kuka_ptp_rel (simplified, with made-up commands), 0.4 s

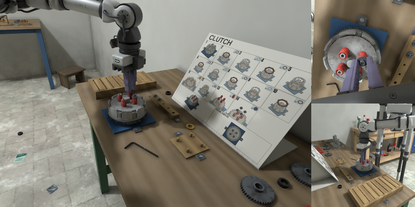R joints -31 102 93 120 -99 -82 -164, 605 -206 106, 0 0 -100, 97 -26 0, 15. Torso joints 622. Base. Camera 71 -459 392, 83 25 -51, 31 -95 5

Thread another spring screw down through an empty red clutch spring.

PTP_REL {A1 0.03, A2 -0.01, A3 0.03, A4 -0.05, A5 0.01, A6 0.00, A7 0.02}
GRIP(0.0)
